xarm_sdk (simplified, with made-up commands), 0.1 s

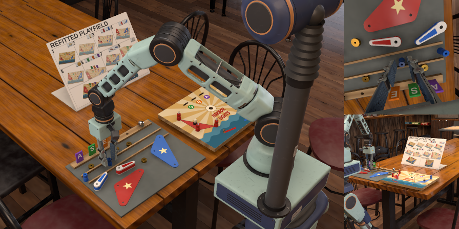R 537 208 43, 0 0 -100, 0 100 0, 30. Base. Camera -446 907 1154, 55 -57 -61, -72 -69 0
arm.set_servo_cartesian([537.1, 207.7, 42.7, -179.8, 0.2, -179.9])
arm.set_gripper_position(186)
base.move(0.0, 0.0, 0.0)

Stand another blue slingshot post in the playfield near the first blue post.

arm.set_servo_cartesian([537.1, 207.6, 42.9, -179.8, 0.2, -179.9])
arm.set_gripper_position(1)
base.move(-0.1, 0.1, 0.0)
